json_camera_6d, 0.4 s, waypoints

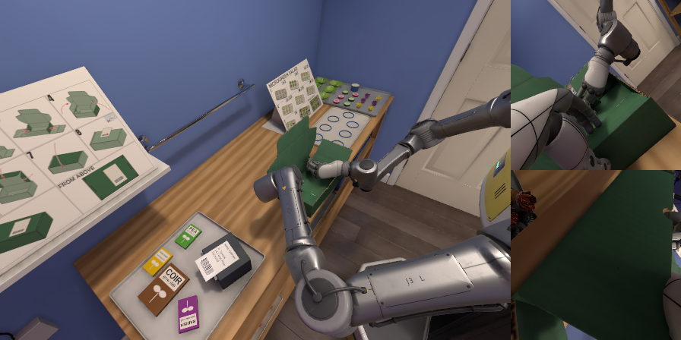R 249 -26 1034, -40 -40 82, -90 36 -26, 0, tips 16 37 133, 23 50 133, 6 50 134, -11 47 129. L 142 86 907, 9 48 87, -65 69 -31, 47, tips 13 -19 134, 25 -83 136, 6 -82 136, -11 -82 131. Base. Camera 762, -5 -72 -69
{"right": {"position": [0.249, -0.026, 1.034], "rotation": [0.192, 0.842, 0.503, -0.896, 0.360, -0.259], "gripper": 0.000, "thumb": [0.016, 0.037, 0.133], "index": [0.023, 0.050, 0.133], "middle": [0.006, 0.050, 0.134], "ring": [-0.011, 0.047, 0.129]}, "left": {"position": [0.142, 0.086, 0.907], "rotation": [0.753, 0.538, -0.379, -0.652, 0.691, -0.314], "gripper": 0.047, "thumb": [0.013, -0.019, 0.134], "index": [0.025, -0.083, 0.136], "middle": [0.006, -0.082, 0.136], "ring": [-0.011, -0.082, 0.131]}, "base": [0.000, 0.000, 0.000]}

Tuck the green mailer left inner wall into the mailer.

{"right": {"position": [0.249, -0.024, 1.038], "rotation": [0.160, 0.832, 0.530, -0.900, 0.344, -0.268], "gripper": 0.000, "thumb": [0.019, 0.072, 0.116], "index": [0.020, 0.033, 0.124], "middle": [0.005, 0.036, 0.125], "ring": [-0.011, 0.047, 0.129]}, "left": {"position": [0.138, 0.098, 0.919], "rotation": [0.751, 0.543, -0.376, -0.660, 0.641, -0.392], "gripper": 0.023, "thumb": [0.014, -0.029, 0.133], "index": [0.024, -0.079, 0.135], "middle": [0.006, -0.079, 0.135], "ring": [-0.011, -0.077, 0.131]}, "base": [0.000, 0.000, 0.000]}
